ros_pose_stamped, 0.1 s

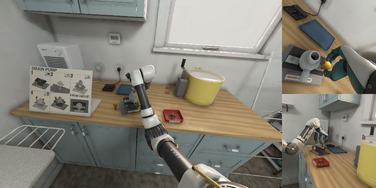R 606 -382 122, 0 0 -100, 87 -49 0, 28, tips 14 24 124, 23 68 125, 6 67 124, -10 40 61, -22 40 55. Base. Head -32 28. Camera 121 -52 504, 69 -46 -55, -53 -85 5
pose: {position: {x: 0.6059, y: -0.3824, z: 0.1224}, orientation: {x: 0.864, y: 0.503, z: -0.001, w: 0.001}}
gripper: {position: 0.0278}
thumb: {thumb_x: 0.0136, thumb_y: 0.0245, thumb_z: 0.1241}
index: {index_x: 0.0234, index_y: 0.0677, index_z: 0.1248}
middle: {middle_x: 0.0065, middle_y: 0.0668, middle_z: 0.1242}
ring: {ring_x: -0.0097, ring_y: 0.0398, ring_z: 0.0605}
little: {little_x: -0.0216, little_y: 0.0396, little_z: 0.0547}
base: {forward: 0.0000, left: 0.0000, turn_left: 0.000}
head: {pan: -0.557, tilt: 0.494}

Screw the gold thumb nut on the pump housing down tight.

pose: {position: {x: 0.6061, y: -0.3817, z: 0.1229}, orientation: {x: 0.703, y: 0.711, z: 0.000, w: 0.000}}
gripper: {position: 0.0207}
thumb: {thumb_x: 0.0146, thumb_y: 0.0295, thumb_z: 0.1241}
index: {index_x: 0.0234, index_y: 0.0647, index_z: 0.1248}
middle: {middle_x: 0.0065, middle_y: 0.0638, middle_z: 0.1252}
ring: {ring_x: -0.0097, ring_y: 0.0398, ring_z: 0.0665}
little: {little_x: -0.0206, little_y: 0.0386, little_z: 0.0597}
base: {forward: -0.0002, left: 0.0001, turn_left: 0.000}
